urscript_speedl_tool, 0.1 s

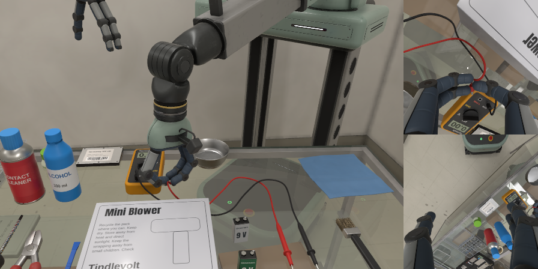R -259 187 791, 0 100 0, 77 0 -64, 126, tips 0 -75 146, 12 74 147, -12 74 147. L -63 406 511, -5 100 -6, -79 -7 -61, 0, tips 0 12 130, 12 -4 130, -12 -7 131. Camera 444, 0 50 87, 100 0 0

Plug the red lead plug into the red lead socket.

speedl(in_tool([0.000, 0.000, 0.000, 0.00, 0.00, 0.00]), a=5) # right
rq_move(0) # right
set_thumb([0.000, 0.000, 0.000]) # right
set_index([0.000, 0.000, 0.000]) # right
set_middle([0.000, 0.000, 0.000]) # right
speedl(in_tool([0.000, 0.004, -0.060, -0.19, -0.09, 0.78]), a=5) # left
rq_move(255) # left
set_thumb([0.000, -0.020, -0.010]) # left
set_index([0.000, 0.016, -0.007]) # left
set_middle([0.000, 0.010, -0.005]) # left
